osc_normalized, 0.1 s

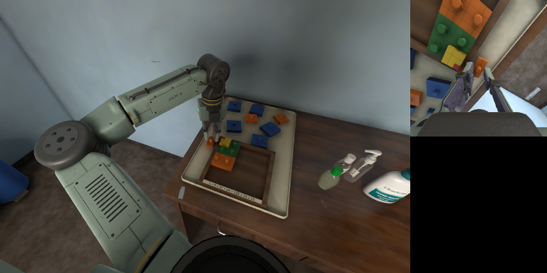R 660 157 53, 0 0 -100, -51 86 0, 22. Base. Camera 232 27 517, 65 23 -73, 34 -94 0

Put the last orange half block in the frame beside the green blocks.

[-0.002, -0.002, -0.014, 0.000, 0.000, 0.000, 0.87, 0.000, 0.000, 0.000]
